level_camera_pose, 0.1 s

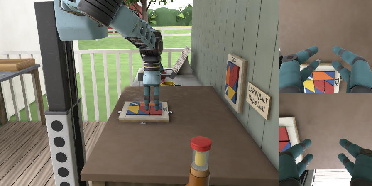R 42 315 890, 0 100 0, -9 0 -100, 58, tips 19 -37 131, 19 37 131, -19 37 131, -19 -37 131. L 75 315 1348, 0 100 0, 99 0 -11, 29, tips 18 23 131, 19 -23 131, -19 -23 131, -19 23 131. Base. Camera 446, -1 29 96, 100 3 0
R510579473500600500491500400058t500500500i500500500m500500500r500500500 L519579587500600500599500489029t500500500i500500500m500500500r500500500 B500500500

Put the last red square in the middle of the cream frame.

done
